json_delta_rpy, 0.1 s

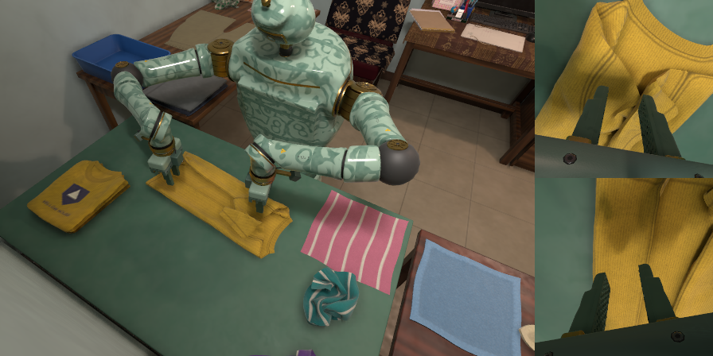R 510 -184 841, 0 0 -100, -97 -26 0, 31. L 457 105 840, 1 0 -100, 97 26 1, 33. Base. Camera 887 336 1541, -57 -29 -77, -49 87 3

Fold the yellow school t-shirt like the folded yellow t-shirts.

{"right": {"position": {"x": 8.4, "y": 15.2, "z": 1.7}, "rotation": {"roll": 0.4, "pitch": 0.4, "yaw": 3.4}, "grip": 0.31}, "left": {"position": {"x": -3.4, "y": 4.1, "z": -0.8}, "rotation": {"roll": 0.1, "pitch": 0.0, "yaw": 3.3}}}
